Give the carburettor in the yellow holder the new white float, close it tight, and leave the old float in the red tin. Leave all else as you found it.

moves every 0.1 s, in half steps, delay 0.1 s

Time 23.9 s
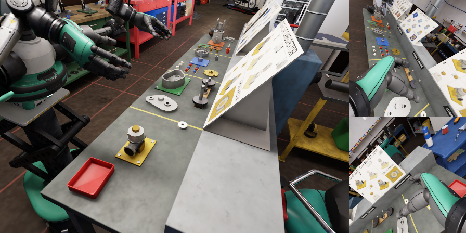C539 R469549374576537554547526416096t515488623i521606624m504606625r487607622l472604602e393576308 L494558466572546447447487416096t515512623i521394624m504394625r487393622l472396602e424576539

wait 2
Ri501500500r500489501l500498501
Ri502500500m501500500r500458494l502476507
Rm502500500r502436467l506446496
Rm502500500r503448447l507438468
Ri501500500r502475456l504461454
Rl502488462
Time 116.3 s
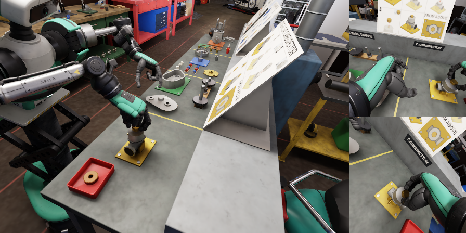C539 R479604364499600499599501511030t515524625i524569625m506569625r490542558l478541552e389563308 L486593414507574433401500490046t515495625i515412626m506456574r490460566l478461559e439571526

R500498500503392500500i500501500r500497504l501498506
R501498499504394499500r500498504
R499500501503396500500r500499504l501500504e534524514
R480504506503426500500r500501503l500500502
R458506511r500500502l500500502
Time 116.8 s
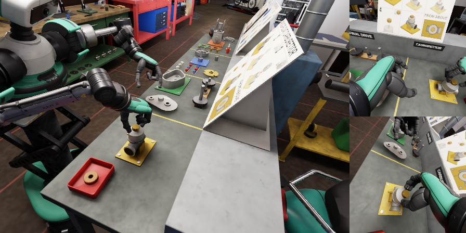C539 R479604364500600499558501581033t515523625i524571625m506571625r490540564l479539558e392569308 L486593414507574434401500490046t515495625i515412626m506456574r490460566l478461559e439571526

R462506496r500500502
R486502477
R521500465
R550502459500500500500m500495499
R561504473m498489498
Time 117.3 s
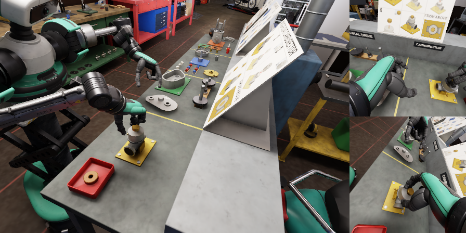C539 R477604360500600500551500586039t515523625i525575626m507580627r490541566l478539560e392571308 L486593415507574433401500490046t515495625i515412626m506456574r490460566l478461559e438571526

R558504496m499488498e544494527
R535502527i498492499m499497499e535488524
R511498554m500501500
R480496559i500499500
R456498547i500501500
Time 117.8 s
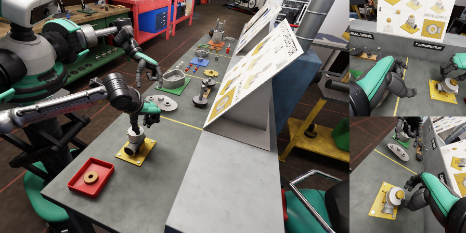C539 R485605366500600500552500585033t513521625i523570625m506570625r490541566l478539560e398570312 L486593414507574434401500490046t515495625i515412626m506456574r490460566l478461559e439571525

R441498514
R435498483t513511500
R458498460t508510499
R489500455t502502499
R524500459t499499500e507494504
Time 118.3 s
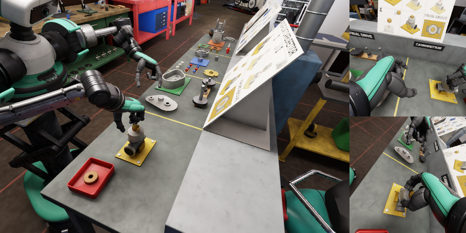C539 R473605364501600500552500585031t517524624i523571625m506571625r490541566l478539560e389571307 L486593414507574433401500490046t515495625i515412626m506456574r490460566l478461559e439571526

R550502459
R561502473m498491498
R558504496m498489497
R537502528i499492499m500497499
R511498554m500500501
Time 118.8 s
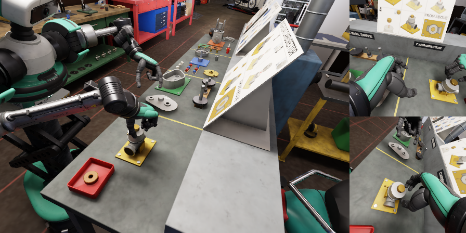C539 R485605361499600500552500585032t515523624i523571625m506569624r490541566l478539560e398571312 L487593414507574434401500490046t515495625i515412626m506456574r490460566l478461559e439571525

R479496558i500499500
R456498544e477492486
R439500513t506504500
R435498483t512511500
R459498462t507509499
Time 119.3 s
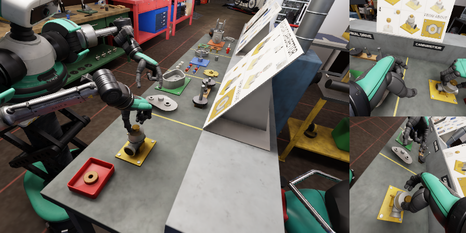C539 R475605367501600500552500585034t515521624i523570625m506570626r490541566l478539560e391570308 L486593414507574433401500490046t515495625i515412626m506456574r490460566l478461559e439571525

R489500458t501502500
R523502458
R548502458t498499500
R561502473m498491497
R558502496m499488497e545490528
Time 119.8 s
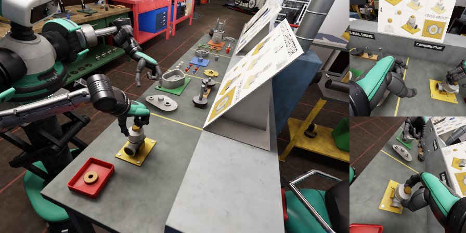C539 R481605359500600500552500586036t515523624i525577626m506572626r490541566l478539560e394571309 L486593415507574433401500490046t515495625i515412626m506456574r490460566l478461559e438571526

R535502527i498492499m500497499
R511498554i500498500m500501500
R481496558
R457496545i500501500
R439498513
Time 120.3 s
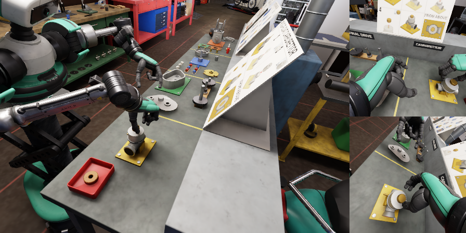C539 R482605368500600499553500585041t504514624i524570625m506571625r490541566l478539560e397570311 L487593414507574434401500490046t515495625i515412626m506456574r490460566l478461559e439571525

R435498483t513510501
R459498462t508509500e455502474
R489500458t502502500e477496489
R523502458t499500500
R548502458t498499500
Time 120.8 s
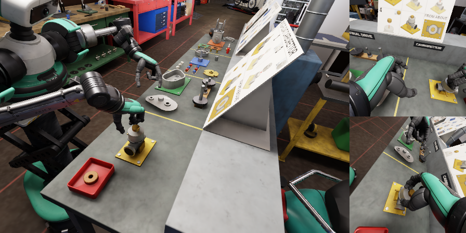C539 R475605362500600500552500586036t517524624i523571625m508579626r490541566l478539560e389570307 L486593415507574433401500490046t515495625i515412626m506456574r490460566l478461559e438571526

R561504473m498490499
R558502496m499489498
R535500527i499492499m500497500
R510498555
R480498559i500499500m500502500
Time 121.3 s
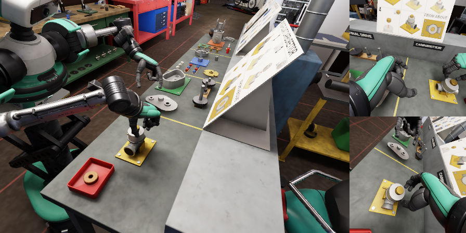C539 R485605364500600500552500585031t515523624i524570625m506569625r490541566l478539560e399570312 L486593414507574434401500490046t515495625i515412626m506456574r490460566l478461559e439571525

R456498544i500501500e477492486
R439500513m500501500e455496472
R435498483t513510500e445500467
R459498462t507509499
R489500458t501502500
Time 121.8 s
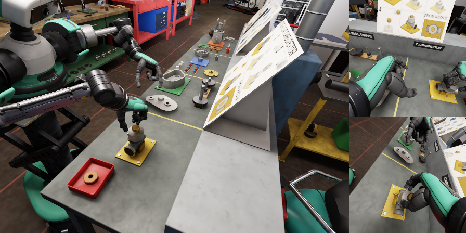C539 R473605365501600500552500585032t516523624i524571625m506571625r490541566l478539560e389570307 L486593414507574433401500490046t515495625i515412626m506456574r490460566l478461559e439571526

R523502458
R548502458t498499500
R561502473t499499500m498490498
R558502496i498495500m498488498
R537502528i498491499m500497499
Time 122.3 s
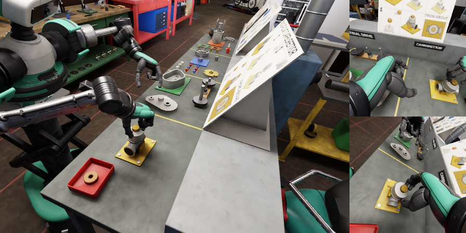C539 R484605359500600500552500585033t515523624i524573625m506570625r490541566l478539560e396571311 L486593414507574434401500490046t515495625i515412626m506456574r490460566l478461559e439571526

R510500552i500497500m500501500e521490516
R481498538i500499500
R462498501i500501500
R463498486i500501500
Rt504503500
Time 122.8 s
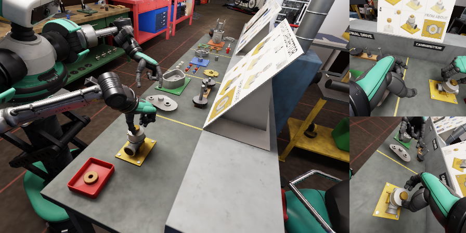C539 R480606364500600500552500585033t514522624i524570625m506571625r490541566l478539560e394570309 L486593414507574433401500490046t515495625i515412626m506456574r490460566l478461559e439571526

Rt501501500
hold
hold
hold
R473500504
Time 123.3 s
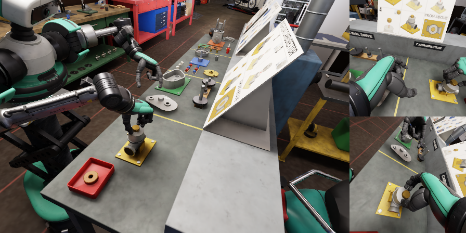C539 R480605364500600500552500585033t515523624i524571625m506571625r490541566l478539560e394570309 L486593414507574434401500490046t515495625i515412626m506456574r490460566l478461559e439571526

R452500505
R463498491
R493498473
R527500462
R552502459m499494499e531494517
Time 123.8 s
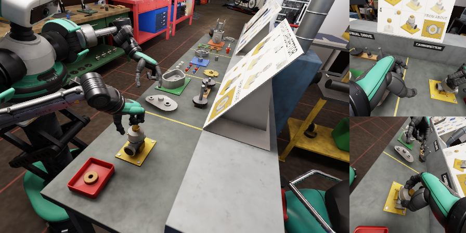C539 R475605361500600500552500586037t515523624i524571625m508581627r490541566l478539560e390571307 L486593415507574433401500490046t515495625i515412626m506456574r490460566l478461559e439571526

R561504476m498488498
R555502502m499489498
R531502534i498492499m500498500
R505498557i500498500m500501500
R476496558m500503500
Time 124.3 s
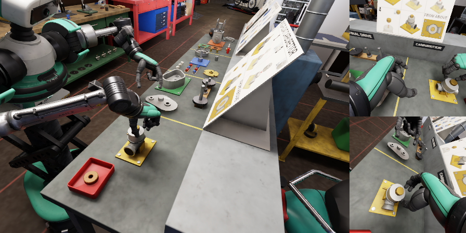C539 R485606365500600500552500585032t515523624i523570625m506569625r490541566l478539560e398570312 L486593414507574434401500490046t515495625i515412626m506456574r490460566l478461559e439571525

R453496541i500501500m500502500
R439498507e455498472
R436498479t513512500e445502467
R463498460t505508499e456502476
R496500456t501502500
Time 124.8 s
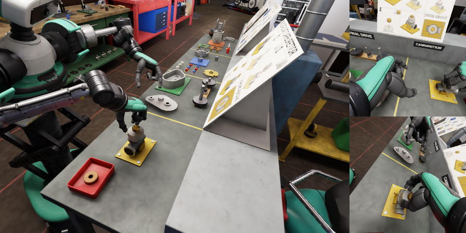C539 R473605364501600500552500585032t517524624i523571625m506571625r490541566l478539560e389570306 L486593414507574433401500490046t515495625i515412626m506456574r490460566l478461559e439571526

R530502456t498499500
R552502459
R561502479m498488498
R555502502i498493499m499490498
R531502534i499492499m500498499
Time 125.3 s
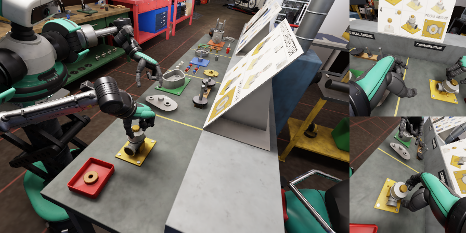C539 R484606359500600500552500585033t515523624i524572625m506570625r490541566l478539560e396571311 L486593414507574434401500490046t515495625i515412626m506456574r490460566l478461559e439571526

R505500557i500498500m500501500e516492513
R474498556e496488499
R452496539i500501500
R436500507t508505500i500501500
R436496479t514511500
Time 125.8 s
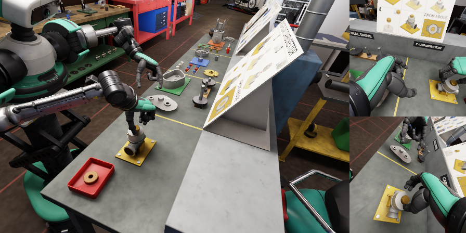C539 R480606368500600500552500585042t507513624i524570625m506570625r490541566l478539560e396569311 L487593414507574434401500490046t515495625i515412626m506456574r490460566l478461559e439571525

R465496459
R497500458t501502500
R531502458t498499500
R552502459
R559504478m498489498e541494524
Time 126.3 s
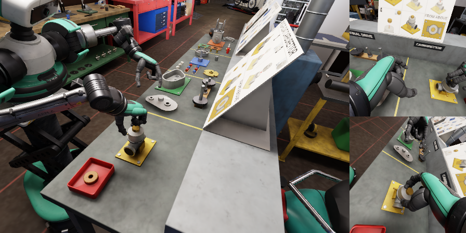C539 R478605360500600500551500586039t516523624i525577626m507577626r490541566l478539560e392571308 L486593415507574433401500490046t515495625i515412626m506456574r490460566l478461559e439571526

R554504503m499490498e541492527
R531500534i498492499m500498500e535490524
R505498551i500498500m500501500
R477496531
R460500497
